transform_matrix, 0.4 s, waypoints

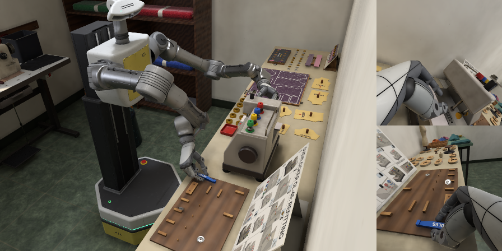R 578 -296 21, 66 -4 -75, -14 -99 -7, 9, tips 16 32 133, 18 65 134, 7 49 72, -11 41 67. L 706 94 170, -22 -94 -25, -97 22 0, 7, tips 16 -34 134, 17 -67 135, 7 -47 80, -11 -43 71. Base. Camera 949 -1158 894, -37 75 -55, 91 42 -4
right matrix: 0.741 -0.136 0.658 0.578 -0.149 -0.988 -0.036 -0.296 0.655 -0.071 -0.752 0.021; gripper: 0.009; thumb: 0.016 0.032 0.133; index: 0.018 0.065 0.134; middle: 0.007 0.049 0.072; ring: -0.011 0.041 0.067
left matrix: -0.053 -0.975 -0.218 0.706 -0.239 0.224 -0.945 0.094 0.970 0.002 -0.245 0.170; gripper: 0.007; thumb: 0.016 -0.034 0.134; index: 0.017 -0.067 0.135; middle: 0.007 -0.047 0.080; ring: -0.011 -0.043 0.071
base: 0.000 0.000 0.000

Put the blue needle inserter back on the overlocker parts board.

right matrix: 0.744 -0.135 0.654 0.577 -0.148 -0.988 -0.036 -0.296 0.652 -0.070 -0.755 0.019; gripper: 0.023; thumb: 0.015 0.028 0.134; index: 0.015 0.083 0.136; middle: 0.007 0.047 0.079; ring: -0.011 0.043 0.070
left matrix: -0.053 -0.975 -0.218 0.706 -0.240 0.224 -0.945 0.094 0.969 0.002 -0.245 0.170; gripper: 0.008; index: 0.017 -0.068 0.135; ring: -0.011 -0.044 0.071
